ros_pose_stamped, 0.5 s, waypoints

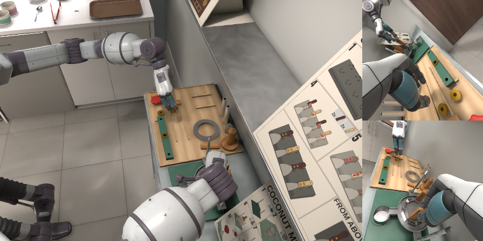R 853 -262 173, 4 8 -100, 49 87 9, 0, tips 21 44 153, 25 69 155, 9 55 79. L 799 174 112, 32 -2 -95, 2 100 -1, 34, tips 21 -31 153, 30 -86 154, 6 -85 154. Base. Camera 633 -705 1027, 16 63 -76, 98 -22 2
right_pose: {position: {x: 0.8526, y: -0.2616, z: 0.1734}, orientation: {x: 0.255, y: 0.966, z: 0.042, w: 0.007}}
right_gripper: {position: 0.0000}
right_thumb: {thumb_x: 0.0212, thumb_y: 0.0438, thumb_z: 0.1529}
right_index: {index_x: 0.0245, index_y: 0.0687, index_z: 0.1548}
right_middle: {middle_x: 0.0090, middle_y: 0.0552, middle_z: 0.0788}
left_pose: {position: {x: 0.7988, y: 0.1741, z: 0.1122}, orientation: {x: 0.007, y: 0.987, z: -0.007, w: 0.161}}
left_gripper: {position: 0.0342}
left_thumb: {thumb_x: 0.0214, thumb_y: -0.0306, thumb_z: 0.1533}
left_index: {index_x: 0.0299, index_y: -0.0855, index_z: 0.1545}
left_middle: {middle_x: 0.0058, middle_y: -0.0848, middle_z: 0.1544}
base: {forward: 0.0000, left: 0.0000, turn_left: 0.000}

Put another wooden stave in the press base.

right_pose: {position: {x: 0.8656, y: -0.2677, z: 0.1704}, orientation: {x: 0.254, y: 0.966, z: 0.040, w: 0.009}}
right_thumb: {thumb_x: 0.0224, thumb_y: 0.0550, thumb_z: 0.1497}
right_index: {index_x: 0.0263, index_y: 0.0572, index_z: 0.1507}
right_middle: {middle_x: 0.0090, middle_y: 0.0552, middle_z: 0.0787}
left_pose: {position: {x: 0.8210, y: 0.2609, z: 0.0648}, orientation: {x: 0.005, y: 1.000, z: -0.005, w: 0.002}}
left_gripper: {position: 0.0339}
left_thumb: {thumb_x: 0.0213, thumb_y: -0.0304, thumb_z: 0.1533}
left_index: {index_x: 0.0298, index_y: -0.0856, index_z: 0.1544}
left_middle: {middle_x: 0.0058, middle_y: -0.0845, middle_z: 0.1543}
base: {forward: 0.0004, left: -0.0003, turn_left: 0.000}
